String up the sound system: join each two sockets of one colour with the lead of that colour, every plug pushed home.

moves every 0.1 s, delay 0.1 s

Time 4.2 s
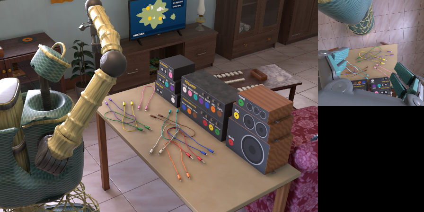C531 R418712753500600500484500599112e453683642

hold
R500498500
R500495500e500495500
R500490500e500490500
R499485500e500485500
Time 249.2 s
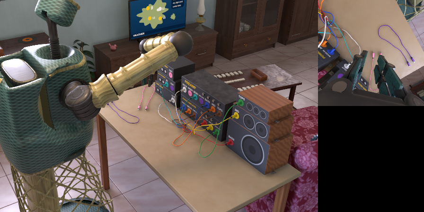C531 R481781789501600499405501533030e527677686

R445525515500474501500
R446528515501475501500
R448530515501476501500e481520541
R449532515500476500500
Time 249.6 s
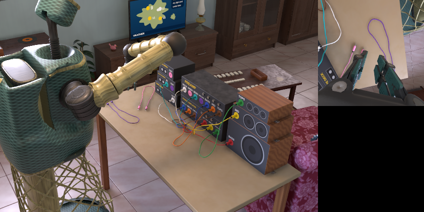C531 R457793795500600500400500494030e520685703

R450535515500477500500
R452538514501479501500
R456539513501481501500
R462539511501484500500
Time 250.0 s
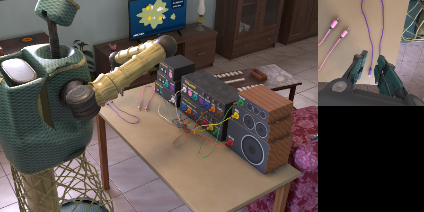C531 R436809801500600500408500461030e510696722

R469537508501487500500
R481529505501492500500
R492520502500496500500
R497511501
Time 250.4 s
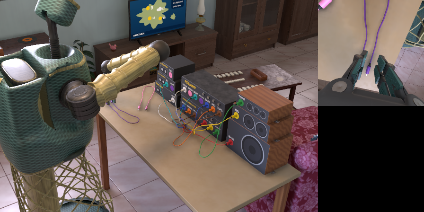C531 R424823804500600500416500446030e502707733

R499505501
hold
hold
hold
hold
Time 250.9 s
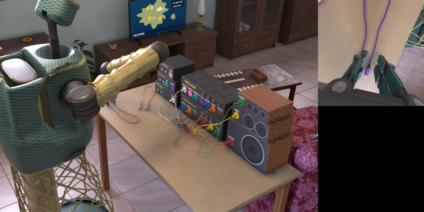C531 R424825805500600500416500446030e501709734

R499505499500500500488
R499510499
R499513499
R499512500
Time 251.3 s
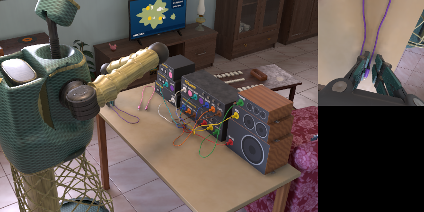C531 R424828805500600500416500446018e500711735

R499508500
R500504500
R500502500
hold
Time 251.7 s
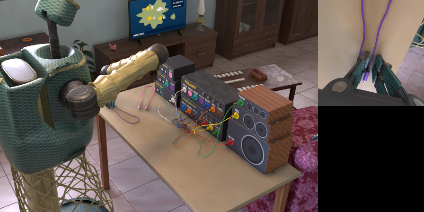C531 R424831805500600500416500446018e500713735

hold
R500502500500500500491
R500502500500500500491
R500502500500500500492
R500501500
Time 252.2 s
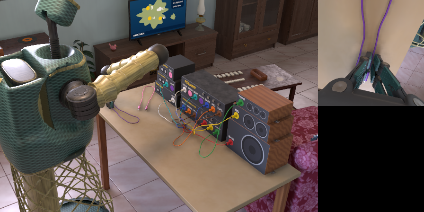C531 R424831805500600500416500446008e500713735

hold
R500501500500500500495
hold
hold
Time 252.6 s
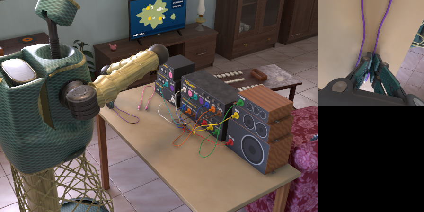C531 R424831805500600500416500446006e500713735

R501492500499502500500
R502477500499506500500e501482496
R508461499500512500500
R517449497500520499500
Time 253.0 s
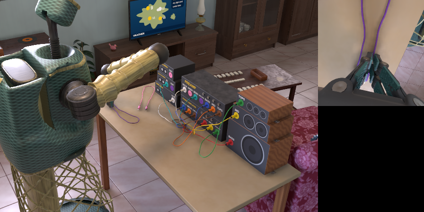C531 R424827805500600500414500450006e501710734

R531448496499527500500
R544456494499531500500
R554467494499533500500
R561478493499535500500
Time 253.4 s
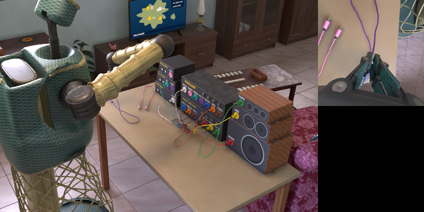C531 R437806803500600500401500485006e508695723

R564488493500536500500e523485466
R565494493500536500500e520488468
R565498494499535500500
R564501496499533500500
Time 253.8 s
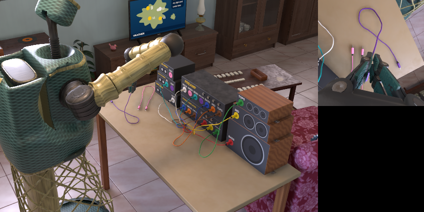C531 R464799800499600499407499538006e519688708

R564504498500530499500
R561506501500527499500
R552505504500521499500
R540504508500513499500
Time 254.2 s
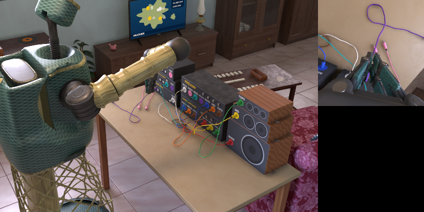C531 R492801799498600499434500575006e526690698

R528503509500506499500
R518502509
R510500506e498501505
R503499503500500500500
